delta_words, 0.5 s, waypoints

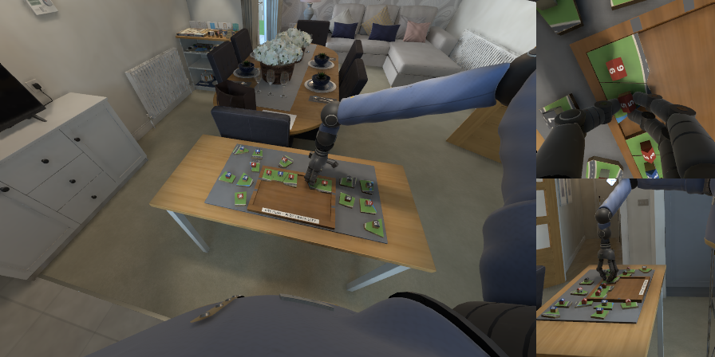R 228 708 584, -1 100 0, -60 0 -80, 14, tips 0 -19 176, 15 20 178, -15 14 177. Base. Camera 760, 0 77 64, 100 0 0

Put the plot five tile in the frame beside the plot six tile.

R up 1 open 6t500496501i500504501m500504500 B500500500
